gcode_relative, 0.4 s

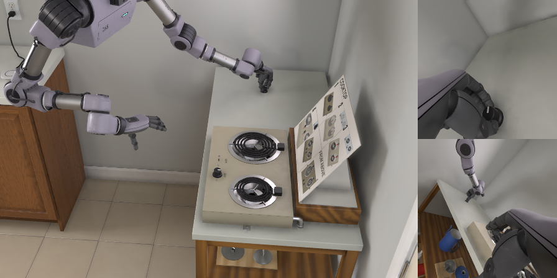R 249 -121 162, 27 34 -90, 42 81 42, 96, tips 15 -12 123, 26 105 124, 5 106 125, -16 106 122, -40 102 103. L 463 603 22, 0 1 -100, -29 -96 -1, 19, tips 15 -28 124, 22 -62 125, 5 -61 125, -11 -40 64, -27 -38 58. Base. Camera 1004 -1301 1219, -32 73 -61, 91 41 1

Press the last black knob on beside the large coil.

T2 G91 G1 X1.5 Y-8.3 Z32.9 A0.1 B0.2 C0.3 S3.5
T2 M100 (thumb) -0.1 -0.1 1.2
T2 M100 (index) 0.0 1.4 0.0
T2 M100 (middle) 0.0 1.9 -0.5
T2 M100 (ring) -0.1 -0.1 -3.9
T2 M100 (little) -0.1 0.0 -2.5
